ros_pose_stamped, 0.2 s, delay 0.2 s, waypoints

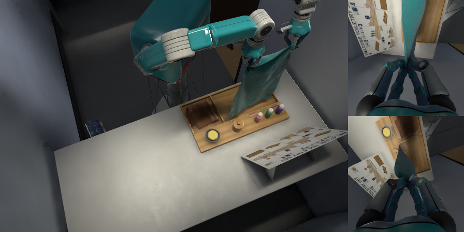R 424 -109 496, 1 1 -100, 29 96 1, 2, tips 0 -4 124, 6 0 122, 0 11 125, -9 0 124. L 555 53 499, 17 -13 -98, -98 -10 -15, 0, tips 0 9 124, 7 0 124, 0 -4 127, -7 0 124. Base. Camera 519 -799 1355, -26 36 -90, 87 48 -6
right_pose: {position: {x: 0.4241, y: -0.1088, z: 0.4957}, orientation: {x: 0.145, y: 0.989, z: 0.006, w: 0.005}}
right_gripper: {position: 0.0018}
right_thumb: {thumb_x: 0.0000, thumb_y: -0.0042, thumb_z: 0.1240}
right_index: {index_x: 0.0058, index_y: 0.0000, index_z: 0.1220}
right_middle: {middle_x: 0.0000, middle_y: 0.0109, middle_z: 0.1249}
right_ring: {ring_x: -0.0087, ring_y: 0.0000, ring_z: 0.1240}
left_pose: {position: {x: 0.5552, y: 0.0531, z: 0.4987}, orientation: {x: -0.735, y: 0.670, z: -0.106, w: 0.008}}
left_gripper: {position: 0.0000}
left_thumb: {thumb_x: 0.0000, thumb_y: 0.0090, thumb_z: 0.1237}
left_index: {index_x: 0.0073, index_y: 0.0000, index_z: 0.1241}
left_middle: {middle_x: 0.0000, middle_y: -0.0043, middle_z: 0.1271}
left_ring: {ring_x: -0.0070, ring_y: 0.0000, ring_z: 0.1241}
base: {forward: 0.0000, left: 0.0000, turn_left: 0.000}

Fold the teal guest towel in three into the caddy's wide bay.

right_pose: {position: {x: 0.4206, y: -0.1107, z: 0.4957}, orientation: {x: 0.145, y: 0.989, z: 0.005, w: 0.005}}
right_gripper: {position: 0.0000}
right_thumb: {thumb_x: 0.0000, thumb_y: 0.0155, thumb_z: 0.1106}
right_index: {index_x: -0.0176, index_y: 0.0000, index_z: 0.1049}
right_middle: {middle_x: 0.0000, middle_y: -0.0178, middle_z: 0.1051}
right_ring: {ring_x: 0.0174, ring_y: 0.0000, ring_z: 0.1051}
left_pose: {position: {x: 0.5578, y: 0.0568, z: 0.4987}, orientation: {x: -0.736, y: 0.669, z: -0.104, w: 0.008}}
left_thumb: {thumb_x: 0.0000, thumb_y: -0.0090, thumb_z: 0.1121}
left_index: {index_x: -0.0177, index_y: 0.0000, index_z: 0.1066}
left_middle: {middle_x: 0.0000, middle_y: 0.0270, middle_z: 0.1070}
left_ring: {ring_x: 0.0186, ring_y: 0.0000, ring_z: 0.1055}
